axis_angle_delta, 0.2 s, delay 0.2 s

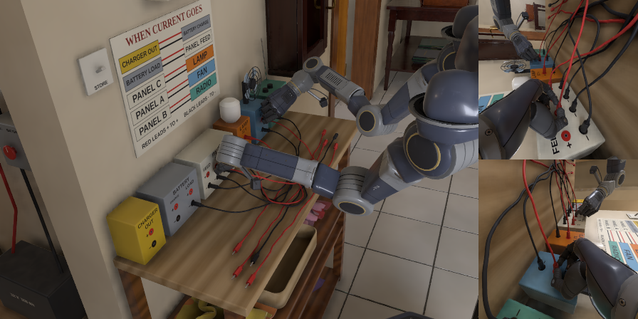R 660 -302 74, 75 6 -66, -8 100 0, 1, tips 18 36 106, 18 57 109, 6 46 62, -10 43 55, -22 42 51. L 657 8 70, 72 -9 -69, 12 99 0, 1, tips 22 -36 106, 19 -58 107, 6 -46 62, -10 -43 55, -22 -42 51. Base. Camera 61 919 757, 43 -74 -52, -88 -46 -7

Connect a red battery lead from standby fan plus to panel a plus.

right position: -0.3 0.0 0.5; rotation: -0.62 -0.42 -0.66 0.1; gripper: 0.9; thumb: 0.0 -0.6 0.1; index: -0.1 0.7 0.0; middle: 0.0 -0.1 0.2; ring: 0.0 0.0 0.0; little: 0.1 0.0 0.0
left position: -0.6 0.0 0.7; rotation: 0.01 -0.46 0.89 0.2; gripper: 0.8; thumb: 0.0 0.4 0.0; index: -0.1 -0.4 0.0; middle: 0.0 0.0 0.0; ring: 0.0 0.0 0.0; little: 0.1 0.0 0.0
base: 0.0 0.0 0.0
